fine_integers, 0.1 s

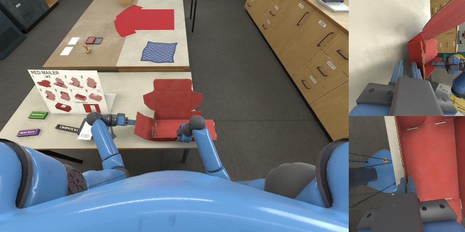R 358 -28 850, 0 35 -94, 100 3 1, 7. L 452 237 880, 22 -74 -63, -32 -67 67, 23. Base. Head 0 60. Camera 95 -1 1583, 50 0 -87, 0 -100 0
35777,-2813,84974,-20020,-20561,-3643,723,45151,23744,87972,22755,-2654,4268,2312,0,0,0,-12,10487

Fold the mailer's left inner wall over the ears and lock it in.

35756,-2626,84469,-19866,-20695,-3526,47,47070,22644,88311,21175,-4651,5484,6312,-2,2,1,-14,10487
